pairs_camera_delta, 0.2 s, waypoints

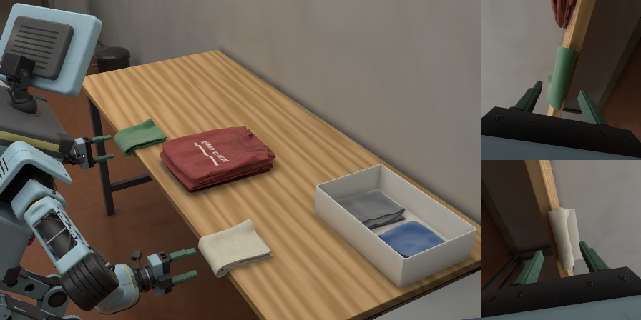R -135 289 1637, 89 -23 40, 0 -86 -50, 70. L -498 -50 2228, 88 -25 41, 1 86 51, 70. Base. Camera 1085, -2 -86 -51

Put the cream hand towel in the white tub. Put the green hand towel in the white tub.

R: position x=+30 y=-17 z=+8 rotation rx=-1.1 ry=-0.6 rz=+1.2 | L: position x=+25 y=-12 z=+10 rotation rx=+0.8 ry=+1.2 rz=-2.0 | base forward=+0 left=+0 turn_left=+0.0
